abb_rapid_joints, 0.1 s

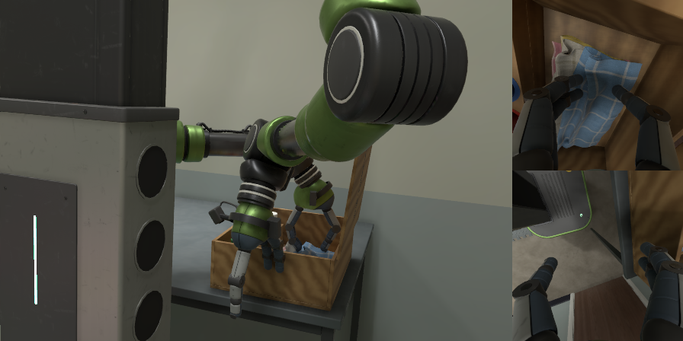R joints -38 -53 130 18 -96 43, 132 -185 871, 22 -1 -97, 97 -12 22, 120, tips 0 -69 146, 12 68 147, -12 68 147. L joints -47 14 75 24 -54 140, 445 -201 848, 1 -2 -100, 20 -98 2, 41, tips 0 30 145, 12 -29 147, -12 -28 146. Torso joints 730. Base. Camera -561 -433 1200, 92 34 -18, 36 -93 5
T_ROB_R: MoveAbsJ [-37.7,-52.7,130.4,18.4,-95.6,42.9], vmax, fine, tool0;
T_ROB_R: g_MoveTo 120.1;
T_ROB_R: Set_thumb [0.0,-69.2,145.5];
T_ROB_R: Set_index [11.5,67.7,146.5];
T_ROB_R: Set_middle [-11.5,68.3,146.6];
T_ROB_L: MoveAbsJ [-47.2,14.5,74.9,23.8,-54.0,140.4], vmax, fine, tool0;
T_ROB_L: g_MoveTo 41.4;
T_ROB_L: Set_thumb [0.0,29.8,145.0];
T_ROB_L: Set_index [11.5,-29.0,146.8];
T_ROB_L: Set_middle [-11.5,-28.5,146.2];
Set_torso [730.0];
Set_base [0.0,0.0,0.0];

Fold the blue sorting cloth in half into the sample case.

T_ROB_R: MoveAbsJ [-37.4,-52.7,130.3,18.4,-95.6,42.7], vmax, fine, tool0;
T_ROB_R: g_MoveTo 119.9;
T_ROB_R: Set_thumb [0.0,-69.3,145.5];
T_ROB_R: Set_index [11.5,67.8,146.4];
T_ROB_R: Set_middle [-11.5,67.6,146.5];
T_ROB_L: MoveAbsJ [-47.2,14.6,74.3,23.9,-53.6,140.1], vmax, fine, tool0;
T_ROB_L: g_MoveTo 41.2;
T_ROB_L: Set_thumb [0.0,29.1,144.7];
T_ROB_L: Set_index [11.5,-29.0,146.1];
T_ROB_L: Set_middle [-11.5,-28.9,146.2];
Set_base [-0.1,0.2,0.0];
